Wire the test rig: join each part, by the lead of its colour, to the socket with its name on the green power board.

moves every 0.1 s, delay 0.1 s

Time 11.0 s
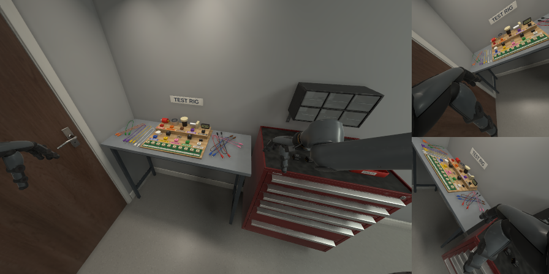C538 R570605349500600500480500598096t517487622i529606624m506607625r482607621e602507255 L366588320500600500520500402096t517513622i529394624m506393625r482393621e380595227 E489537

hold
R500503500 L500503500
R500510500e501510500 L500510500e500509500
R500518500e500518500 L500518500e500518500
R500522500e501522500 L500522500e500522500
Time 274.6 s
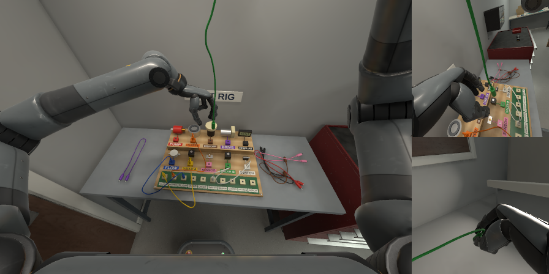C550 R505470347447542573438421500003t516535623i524556624m506553624r486543556e588547302 L499584343520594472419500442036t517479624i526427625m506427624r487460567e396554292 E500549

L511500493t500495500i500505500m500504500
L520500487500499501500
L518499487t500495500m500504500
L511499489t500496500i500505500m500504500e502496502
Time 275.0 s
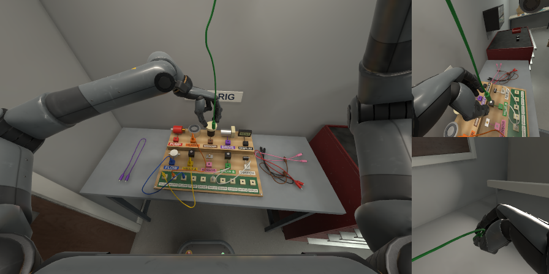C550 R505470347447542573438421500003t516535623i524556624m506553624r486543556e588547302 L504584339520594472419499441029t517475624i526431625m506430624r487460567e397554293 E500549

L504500493t500496500m500504500
L501500498t500496500i500505500m500504500
L500500500t500496500i500505500m500504500
Lt500496500i500505500m500504500
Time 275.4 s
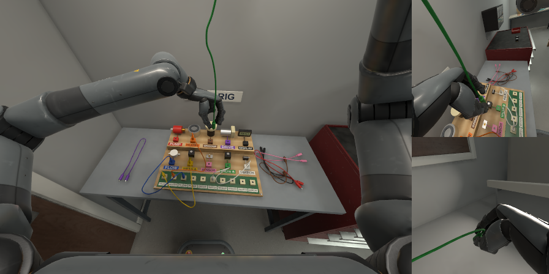C550 R505469347447542573438421500003t516535623i524556624m506553624r486543556e588547303 L506584337520594472419499441019t517471624i525436625m506435624r487460567e398553294 E500549

Lt500496500i500505500m500505500
Lt500496500i500505500m500505500
Lt500496500i500505500m500505500
Lt500496500i499505500m500505500
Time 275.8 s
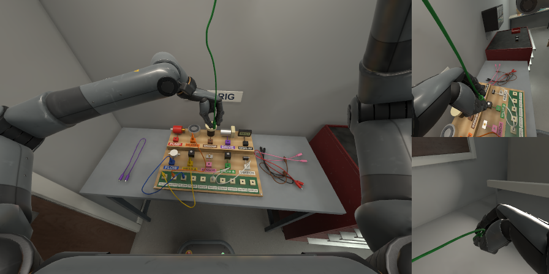C550 R505469347447542573438421500003t516535623i524556624m506553624r486543556e588547302 L506584337520594472419499441010t517467624i525441625m506440624r487460567e398553294 E500549

Lt500501500i500500499m500505500
Li500500499m500505500
Lt501496499i500503499m500500499
Rt501514496 Lt501488497i499507499m500501498r500500499
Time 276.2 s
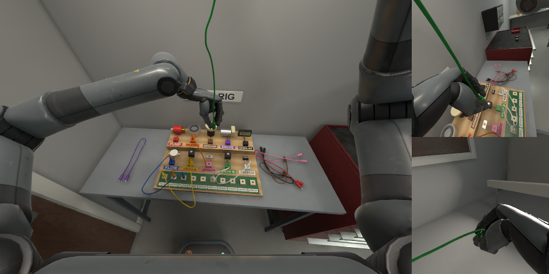C550 R505469347447542573438421500003t516535623i524556624m506553624r486543556e588547302 L506584337520594472419499441008t517468624i524443624m506445625r487460567e398553294 E500549

Lt501485496i499508498m500503498r500500497
R500501499 Lt501485495i499509497m500505497
R504505499500500499500 L501501500501500500500t502483494i499510496m500507497r500500497
R510510498499499499500 L502503501t503483494i499511496m500508496r500500497
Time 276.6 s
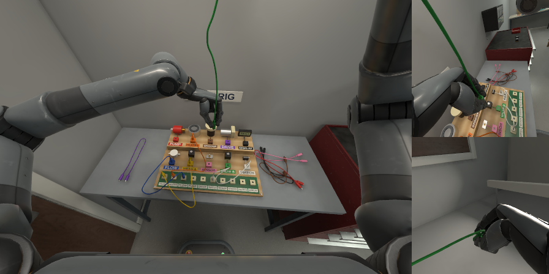C550 R505470347447542573438422500003t515535623i524556624m506554624r486543556e588547302 L506584337520594472419499441004t516464623i524444625m506444624r487460564e398553294 E500549

R518518496497498498500 L503504501t503483494
R525526494496497497500 L504504501501501499500t503482494r500500497
R531533492494496496500t504515495m500496499 L504505501r500500497
R534538490493495495500t505518494i499488495m500495498 L504506501i499512496m500509496
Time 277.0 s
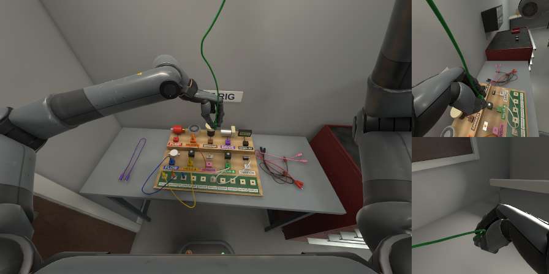C550 R514479345446547570435424501003t514535623i524556624m506554624r486543556e593553299 L507586338521594473419501441004t516464623i524444625m506444624r487459560e398554294 E500549

R535540489492495495500t505520493i499487495m500494498 L504507501501500500500t504481493i499512495r500499498
R535540490492496495500t505521492i499486494m500494497 L505509501r500499498
R535541490491497494500 L506510501502501499500t504480493
R534541490490497494500 L507510501i499513495r500499499
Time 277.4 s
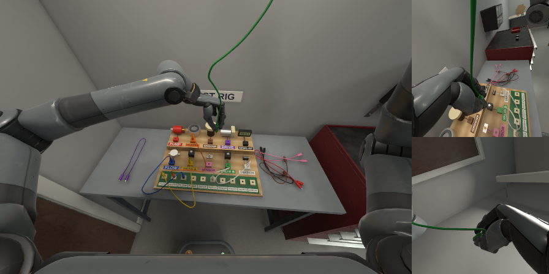C550 R527495341445557562431428504003t515536623i524556624m506554625r486543556e602566291 L509589338520594474419502442004t516464623i524444625m506444624r487459558e399555295 E500549

R533541490489498495500 L507511501502501499500t504479492m500509495
R533542490488499495500 L508512501502501499500m500510495r500499499
R532543491487499494500 L508514501502501500500
R531543492487500494500 L508515501502501500500t504478492
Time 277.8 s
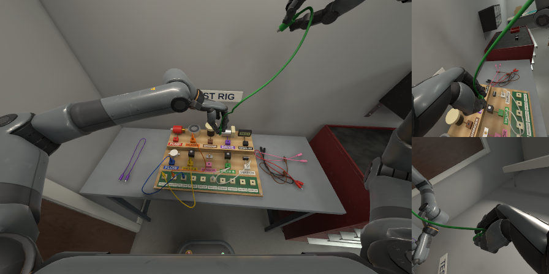C550 R544516335449571549425436514002t515536623i524556624m506554625r486543556e608577281 L512594339521595477418504443004t516464623i524444625m506444624r486458557e401558296 E500549

R530544492487501494500 L509515501503501499500t504478491i499514494
R529544492487501494500 L509515500
R527545493486502494500 L509515499502500500500
R526546494486503494500 L509514498503501500500
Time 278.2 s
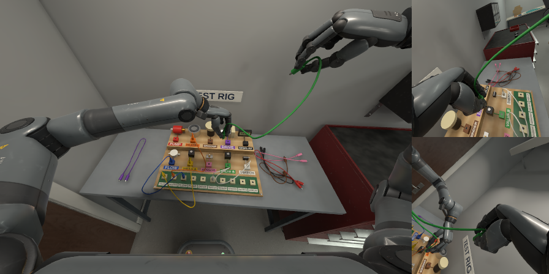C550 R557536331456583535420446527002t515536623i524556624m506554625r486543556e611585270 L516601340522595479417507444003t516464623i524444625m506444624r486457556e404562297 E500549

R524548495486504494500 L509514498503501500500
R523549496486504494500 L509514498503501500500e505505502
R521549497487504494500 L509514497
R520550498488505494500 L509513497502500500500
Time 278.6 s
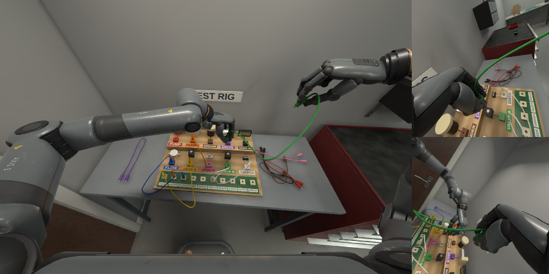C550 R567555329463591521418458540002t515536623i524556624m506554625r486543556e612592259 L520607339521596483417508446003t516464623i524444625m506444624r486457556e406565298 E500549

R518551498488505494500 L507512497502501500500
R517552498489504495500 L506510497502501500500
R515552499490504495500 L506510497502500500500
R515553499491505495500 L505510497502500500500
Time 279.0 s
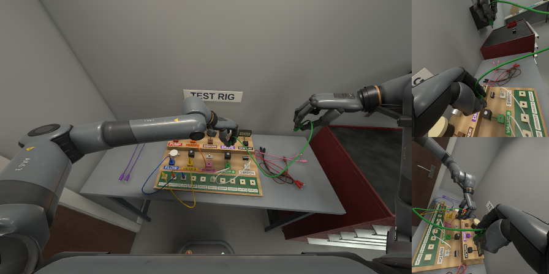C550 R576581328472596505419474553002t515536623i524556624m506554625r486543556e612597248 L524613338521597486416510447003t516464623i524444625m506444624r486457556e409569299 E500549

R515553499492505496500 L505508498
R513552499494504497500 L504506498501500500500
R512547499495504497500 L503505498501500500500
R510540499496504498500 L502504498
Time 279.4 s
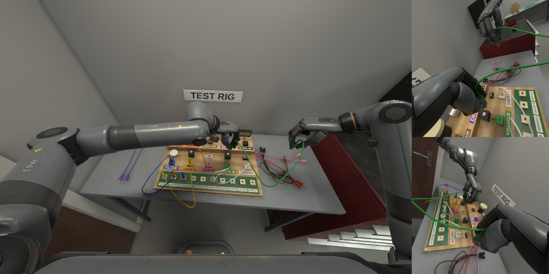C550 R582604327477597495422485560002t515536623i524556624m506554625r486543556e610601239 L525616337520597488416511447003t516464623i524444625m506444624r486457556e410571299 E500549

R507528499497502499500 L502503498501500500500
R504517499498501499500t506518493i499487494 L502503498
R502508500t505516494i499488495m500495498 Li499515494
Rt505513496i499489496m500497499
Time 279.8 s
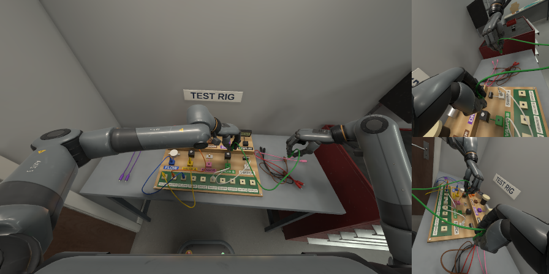C550 R585615327479597492423489563002t516536623i524556624m506553624r486543556e609603235 L526618336520597489416511447003t516464623i524444625m506444624r486457556e411573299 E500549

hold
Rt502514495
Ri499488495m500499499
hold
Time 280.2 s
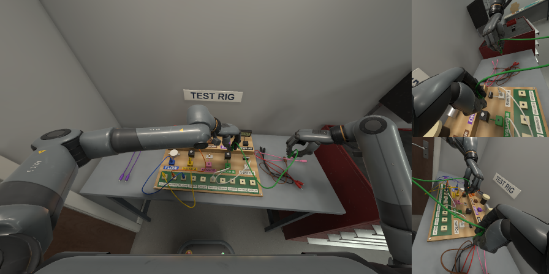C550 R586615327479597492423489563003t518535623i524557625m506552624r486543556e609603235 L527618336520597489416511447003t516464623i524444625m506444624r486457556e411573299 E500549

hold
L500506500
L499514500499501500500
L499525499498501499500
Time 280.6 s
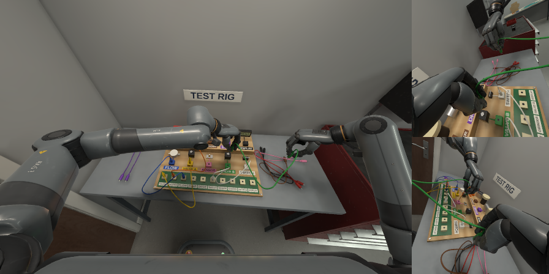C550 R586615327479597492423489563003t517536623i524557624m506553624r486543556e609603235 L526620336520597488416511447003t516464623i524444625m506444624r486457556e411573299 E500549

L498533499498500499500
L498538500498500499500
L499538500498500499500
L499535499e504512496
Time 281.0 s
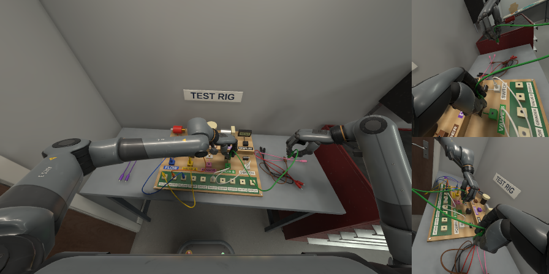C550 R586615327479597492423489563003t517536623i524557624m506553624r486543556e609603235 L526634336522596485416511447003t516464623i524444625m506444624r486457556e412579297 E500549

Re497503500 L499529500e504509497
Rt501513495 L500521500e504509497
L500514500t504479492i499516493
L500509500
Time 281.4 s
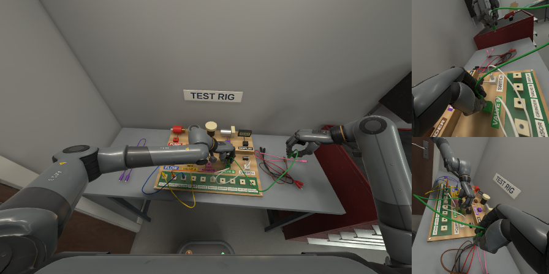C550 R585615327479597492423488563003t517535623i524557624m506553624r486543556e608604236 L526646336522596484416510447003t516464623i524444625m506444624r486457556e414585295 E500549

L500507499
L500505500
L499505500
hold
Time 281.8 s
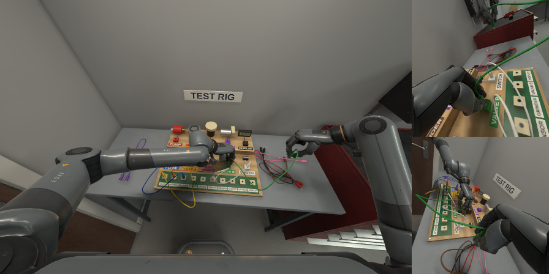C550 R586615327479597492423489563003t516535623i524556624m506553624r486543556e608604236 L526648336522596485416511447003t516464623i524444625m506444624r486457556e415586295 E500549

hold
hold
L499504501499500501500
L498506501498500502500
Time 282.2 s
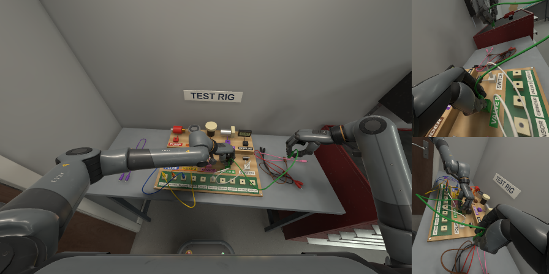C550 R586615327479597492423489563003t516535623i524556624m506553624r486543556e608604236 L526648336522596485416511447003t516464623i524444625m506444624r486457556e415586295 E500549

L498507500
L498509500
L497510500499500501500
L497510499
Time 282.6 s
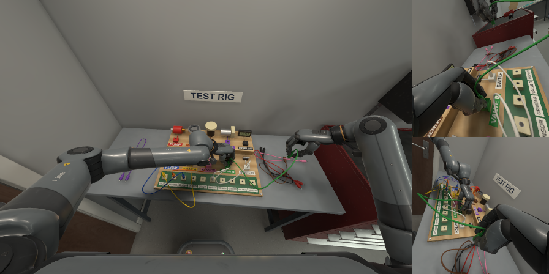C550 R586615327479597492423488563003t516535623i524556624m506553624r486543556e608604236 L526650336521596483416509447003t516464623i524445625m506444624r486457556e415586296 E500549

L497509499
L497511499
L497512499
L497514500t503477491i499513495
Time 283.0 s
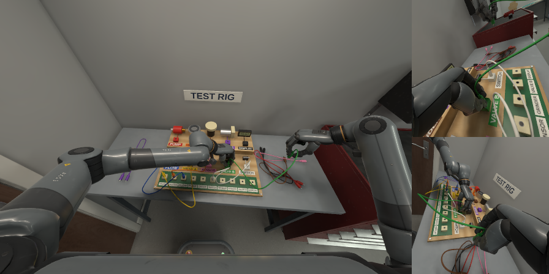C550 R586615327479597492423488563003t516535623i524556624m506553624r486543556e608604236 L526650337522596484416510447003t516464623i524444625m506444624r486457556e416587296 E500549

L497515500
L500501502500500500500
hold
L501502502
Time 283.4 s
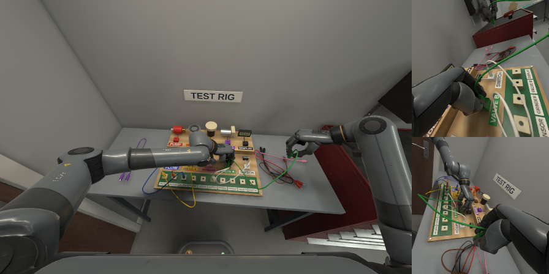C550 R586615327479597492423488563003t516535623i524556624m506553624r486543556e608604236 L526650337522596484415510448003t516463623i524444625m506444625r486457556e416587296 E500549

hold
hold
hold
L500500501
L500499501
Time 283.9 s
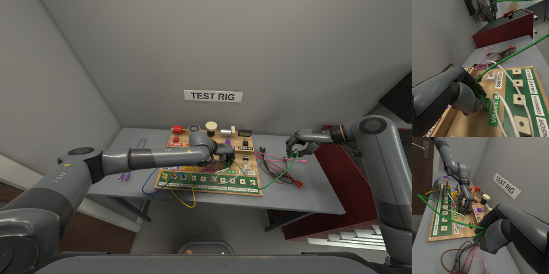C550 R586615327479597492423488563003t516535623i524556624m506553624r486543556e608604236 L526650337522596484415510448003t516464623i524444625m506444625r486457556e416587295 E500549

hold
L500498501
hold
Rt501513496
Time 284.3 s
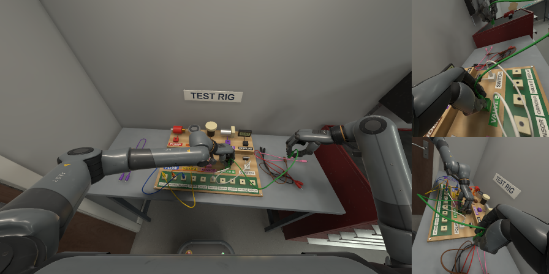C550 R586615327479597492423489563003t516535623i524556624m506553624r486543556e608604236 L526650336522596483415510447003t516463623i524444625m506444625r486457556e415587295 E500549

R499500501 Lt503483494i499510496m500508496
R494499507499499500500 Lt501494498i500504499m500503499
R487497515497498500500 Lt500501500i500499500m500499500
R475495525495497501500 Lt500501500i500499500m500498500
